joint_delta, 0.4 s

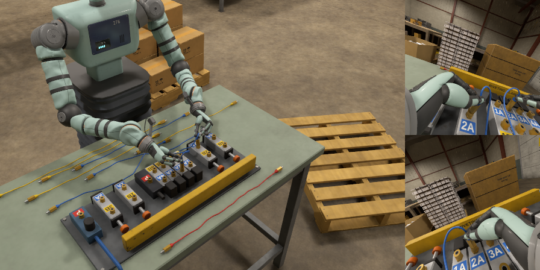R joints 31 14 -20 77 17 -32 98, 632 -91 106, 50 77 -41, 84 -54 1, 0, tips 14 35 106, 15 47 106, 5 37 58. L joints 25 14 -23 88 23 -37 93, 574 50 105, 39 -82 -41, -91 -42 -1, 0, tips 21 -32 106, 16 -43 106, 6 -37 57. Torso joints 352. Base. Camera 1430 -713 1036, -57 52 -63, 66 75 2

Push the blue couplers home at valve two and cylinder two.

R502498497484499504498501t499510496i501486495m500500499 L503487505513497464508500t493488496i500509497m500500500 T499 B500500500
